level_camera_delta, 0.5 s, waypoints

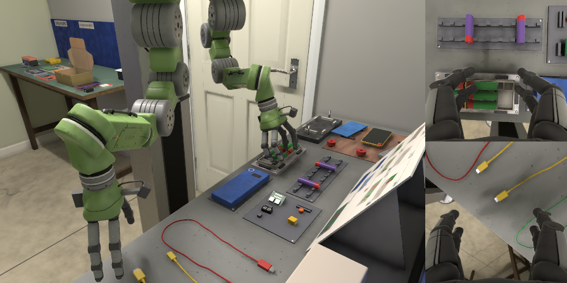R -211 454 473, 4 100 0, 10 0 -100, 126, tips 18 -74 147, 18 74 147, -18 74 147, -18 -74 147. L 216 474 886, 32 92 -22, -65 4 -76, 74, tips 18 45 147, 18 -45 147, -18 -44 146, -18 44 147. Base. Camera 537, -1 44 90, 100 3 0

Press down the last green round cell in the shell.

R500500500500500500500 L493515495497500503501t500500500i500500500m500499500r500500500 B500500500
